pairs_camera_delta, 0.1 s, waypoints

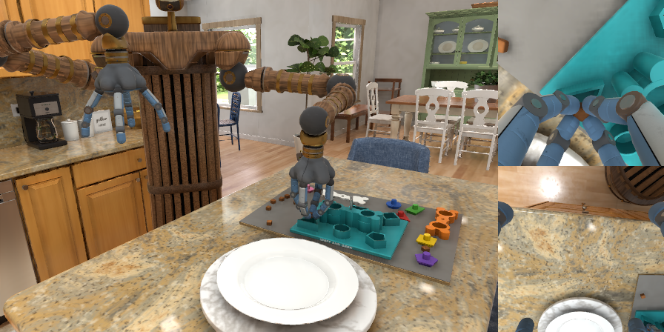R -348 -106 983, 2 95 31, 98 -8 18, 195, tips 0 -110 179, 109 0 179, 0 109 179, -109 0 179. L 188 140 1059, 2 95 32, 56 -27 78, 12, tips 0 16 179, 15 0 179, 0 -16 178, -16 0 178. Base. Camera 543, -3 -95 -31

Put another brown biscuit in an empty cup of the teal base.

R: position x=+1 y=-1 z=+1 rotation rx=+0.0 ry=+0.0 rz=-0.1 | L: position x=+0 y=+7 z=+3 rotation rx=-0.7 ry=+0.1 rz=-0.5 grip=-12 thumb thumb_x=+0 thumb_y=-8 thumb_z=-4 index index_x=-12 index_y=+0 index_z=-6 middle middle_x=+0 middle_y=+11 middle_z=-6 ring ring_x=+11 ring_y=+0 ring_z=-6 | base forward=+0 left=+0 turn_left=+0.0
